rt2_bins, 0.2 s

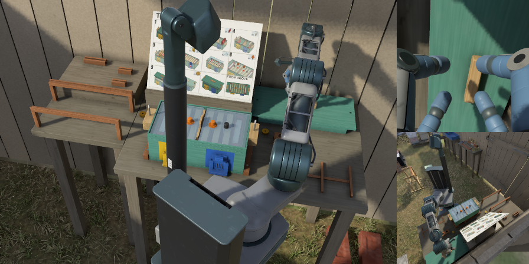R 672 202 128, -1 0 -100, 99 -11 -1, 52, tips 0 -35 157, 36 0 157, 0 36 157, -36 0 158. Base. Camera -606 -364 1223, 54 46 -70, 66 -75 2

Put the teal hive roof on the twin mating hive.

0 150 117 112 129 128 109 172 128 128 128 128 128 128 128 128 128 128 128 128 128 128 128
